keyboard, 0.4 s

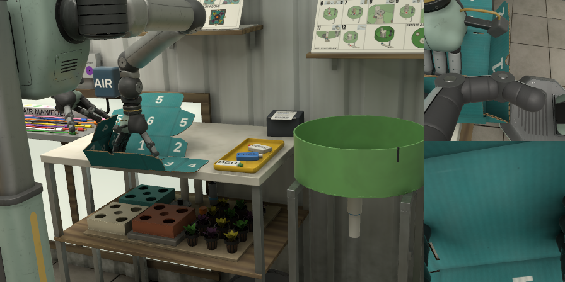R -277 534 1726, 0 100 1, -90 -1 44, 126, tips 0 -76 145, 23 74 146, 0 74 147, -23 74 147. L -402 404 1689, 70 66 -29, -38 0 -93, 126, tips 0 97 132, 23 22 99, 0 -85 141, -23 -76 146. Base. Camera 1371, -2 28 96, 100 6 0

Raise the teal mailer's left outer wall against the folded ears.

R> x10 L> d17 f27 s7 i1 j3 middle 0 9 5
